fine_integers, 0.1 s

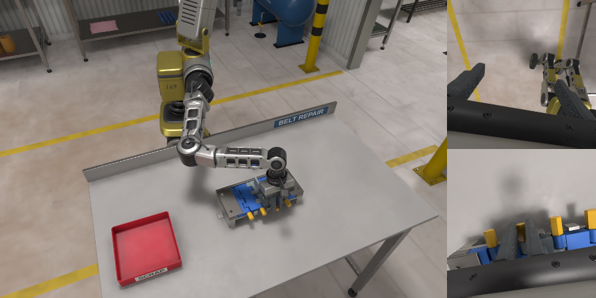R 283 -658 63, 6 -23 -97, -96 -26 0, 13. L 294 416 345, 0 0 -100, 0 -100 0, 110. Base. Camera 23 -1255 985, 8 70 -71, 99 -12 0
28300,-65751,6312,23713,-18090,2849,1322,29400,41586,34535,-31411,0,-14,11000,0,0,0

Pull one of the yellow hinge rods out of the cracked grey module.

28451,-66172,6412,23713,-18096,2865,0,29397,41583,34536,-31410,0,-12,11000,-7,2,-1
